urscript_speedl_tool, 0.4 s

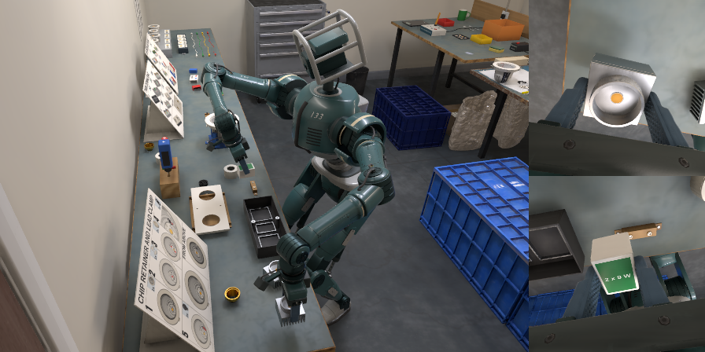R -75 829 1250, 29 95 10, -29 -1 96, 39. L 66 880 668, 1 100 0, -23 0 97, 63. Base. Camera 971, 0 57 82, 100 0 0

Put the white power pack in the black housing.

speedl(in_tool([-0.010, -0.274, 0.025, 0.02, 0.01, 0.09]), a=5) # right
rq_move(188) # right
speedl(in_tool([0.000, 0.000, 0.000, 0.00, 0.00, 0.00]), a=5) # left
rq_move(132) # left
set_base([0.000, 0.000, 0.000])
